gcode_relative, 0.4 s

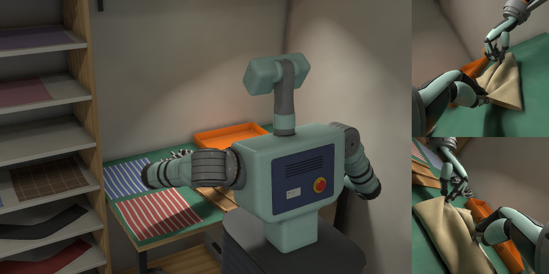R 458 -248 61, 33 12 -93, 87 33 36, 0, tips 13 32 105, 19 41 105, 4 37 105. L 469 -130 39, -3 -45 -89, -64 70 -33, 0, tips 12 -34 105, 18 -41 105, 4 -39 106. Base. Camera -899 811 1013, 78 -44 -44, -49 -87 2

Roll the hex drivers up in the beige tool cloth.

T1 G91 G1 X6.2 Y3.1 Z-4.8 A-2.7 B7.2 C0.3 S0.0
